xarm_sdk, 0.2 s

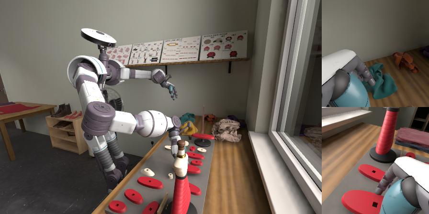R 657 -393 855, 38 -8 -92, -21 -98 0, 29, tips 22 25 153, 21 94 154, 9 55 80. L 573 244 1123, 38 -9 -92, -24 -97 0, 43, tips 22 -14 153, 22 -101 155, 9 -54 93. Base. Camera 639 -1113 1378, -14 96 -25, 99 14 -4
right.set_servo_cartesian([656.9, -392.6, 855.2, 180.0, -22.7, -11.9])
right.set_gripper_position(205)
right.move_thumb(21.8, 25.2, 153.0)
right.move_index(21.5, 93.8, 154.3)
right.move_middle(8.6, 54.8, 79.8)
left.set_servo_cartesian([572.5, 243.6, 1123.3, -179.8, -22.8, -14.1])
left.set_gripper_position(309)
left.move_thumb(21.7, -14.2, 153.2)
left.move_index(21.6, -101.4, 154.6)
left.move_middle(8.5, -54.4, 92.7)
base.move(0.0, 0.0, 0.0)

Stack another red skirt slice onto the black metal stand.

right.set_servo_cartesian([662.6, -374.3, 883.1, 180.0, -22.7, -12.4])
right.set_gripper_position(97)
right.move_thumb(22.9, 43.3, 149.3)
right.move_index(23.5, 76.6, 151.5)
right.move_middle(8.6, 55.8, 78.1)
left.set_servo_cartesian([572.4, 243.9, 1122.8, -179.9, -22.7, -14.1])
left.set_gripper_position(306)
left.move_thumb(21.6, -14.3, 153.2)
left.move_index(21.5, -101.1, 154.6)
left.move_middle(8.5, -54.6, 92.3)
base.move(-0.1, -0.1, 0.0)
